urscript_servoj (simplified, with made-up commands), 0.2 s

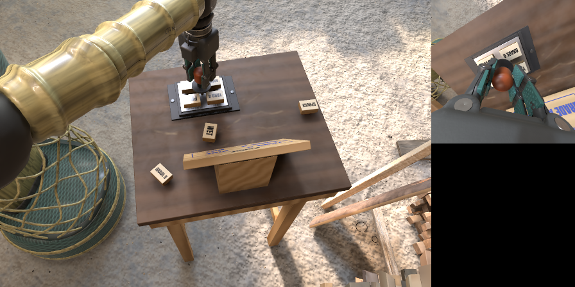R joints 110 13 69 96 -71 -72 -170, 695 139 96, 0 0 -100, 92 -38 0, 33. Torso joints 599. Base. Camera 842 -423 753, -10 48 -87, 98 18 -1
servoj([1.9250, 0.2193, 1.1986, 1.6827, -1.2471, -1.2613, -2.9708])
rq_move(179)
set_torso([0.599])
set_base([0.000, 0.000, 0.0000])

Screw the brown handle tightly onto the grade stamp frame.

servoj([1.9208, 0.2178, 1.1933, 1.6825, -1.2513, -1.2554, -2.9701])
rq_move(208)
set_base([0.000, 0.000, 0.0002])
